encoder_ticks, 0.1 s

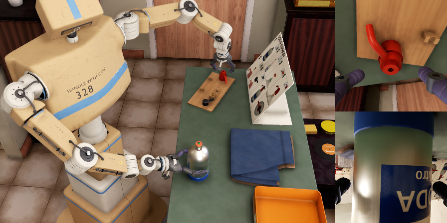R joints 50 -1 -105 51 16 -1 -23, 483 133 82, 51 79 -34, -84 54 0, 102, tips 0 -59 146, 0 60 146. L joints 85 73 -123 61 -59 -5 102, 247 733 84, -12 35 -93, -94 -34 0, 66, tips 0 42 146, 0 -41 146. Torso joints 587. Base. Camera 1022 -728 1326, -45 57 -69, 80 60 -4
2620,2034,853,2630,2225,2032,1781,102,0,-59,146,0,60,146,3012,2882,653,2740,1372,1989,3213,66,0,42,146,0,-41,146,587,0,0,2048

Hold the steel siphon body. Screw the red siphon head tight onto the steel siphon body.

2618,2033,854,2625,2226,2034,1781,95,0,-56,146,0,54,146,2940,2846,650,2677,1432,2032,3217,58,0,37,146,0,-36,146,587,0,0,2048
